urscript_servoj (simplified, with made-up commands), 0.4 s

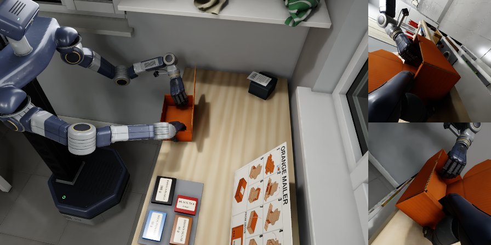R joints 9 91 -117 44 -30 48 91, 639 11 819, 26 5 -96, -9 100 3, 6, tips 14 37 123, 21 57 124, 4 59 124, -12 60 121, -27 65 109. L joints 33 47 -22 64 65 -88 -96, 609 246 820, 42 -10 -90, -10 98 -16, 7, tips 15 -39 123, 21 -59 124, 4 -63 124, -12 -61 121, -27 -64 109. Torso joints 486. Base. Camera 854 -753 1872, -15 63 -76, 98 21 -1
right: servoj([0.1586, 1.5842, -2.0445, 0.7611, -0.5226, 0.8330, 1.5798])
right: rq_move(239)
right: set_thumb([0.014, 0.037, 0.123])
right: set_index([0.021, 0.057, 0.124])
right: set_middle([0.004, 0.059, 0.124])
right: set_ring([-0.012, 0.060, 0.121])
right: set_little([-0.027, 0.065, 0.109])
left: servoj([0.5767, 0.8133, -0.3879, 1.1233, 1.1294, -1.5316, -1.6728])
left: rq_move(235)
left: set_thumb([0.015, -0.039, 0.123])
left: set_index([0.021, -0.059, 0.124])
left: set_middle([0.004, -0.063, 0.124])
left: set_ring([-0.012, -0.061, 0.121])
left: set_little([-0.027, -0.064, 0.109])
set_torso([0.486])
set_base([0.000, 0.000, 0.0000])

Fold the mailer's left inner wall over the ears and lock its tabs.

right: servoj([0.2587, 1.5468, -1.9727, 0.8812, -0.5185, 0.7075, 1.4465])
right: rq_move(255)
right: set_thumb([0.016, 0.049, 0.119])
right: set_index([0.021, 0.056, 0.123])
right: set_middle([0.004, 0.058, 0.124])
right: set_little([-0.028, 0.065, 0.109])
left: servoj([0.5474, 0.8674, -0.4071, 1.0857, 1.0981, -1.5371, -1.6328])
left: rq_move(255)
left: set_thumb([0.016, -0.048, 0.120])
left: set_index([0.021, -0.056, 0.123])
left: set_middle([0.004, -0.063, 0.123])
set_base([0.000, 0.000, 0.0002])
